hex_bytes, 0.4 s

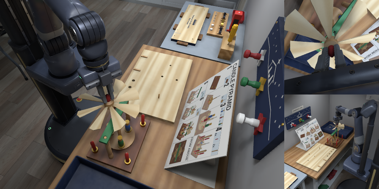R -110 484 392, 10 99 -14, 83 0 56, 15. Base. Camera 774, 0 77 64, 100 0 0

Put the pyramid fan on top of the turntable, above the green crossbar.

7F1826810800800800EC4800800800
